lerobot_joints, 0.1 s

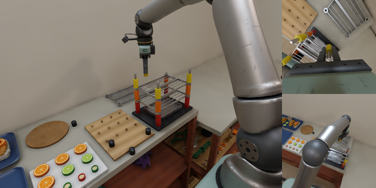R joints 19 24 11 86 -4 70 -56, 571 -107 195, 1 1 -100, 74 -67 0, 20. Torso joints 485. Base. Camera 0 391 471, 69 -55 -47, -65 -76 -5
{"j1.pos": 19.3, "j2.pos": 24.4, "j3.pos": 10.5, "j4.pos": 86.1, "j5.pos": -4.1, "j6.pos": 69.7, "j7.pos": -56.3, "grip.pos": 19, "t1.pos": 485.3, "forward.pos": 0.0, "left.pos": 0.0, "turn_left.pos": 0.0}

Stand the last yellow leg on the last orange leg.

{"j1.pos": 24.7, "j2.pos": 23.3, "j3.pos": 10.9, "j4.pos": 84.5, "j5.pos": -4.3, "j6.pos": 72.8, "j7.pos": -68.9, "grip.pos": 0, "t1.pos": 485.3, "forward.pos": 0.0, "left.pos": -0.1, "turn_left.pos": 0.0}
